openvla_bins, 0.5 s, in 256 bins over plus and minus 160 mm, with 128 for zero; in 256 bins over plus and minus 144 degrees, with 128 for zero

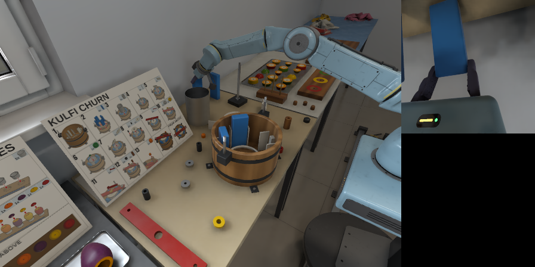R -32 -251 1026, -47 39 79, -60 52 -61, 55. Base. Camera 564, -6 -78 -62

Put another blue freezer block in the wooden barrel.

150 95 66 128 132 131 163 128 128 128
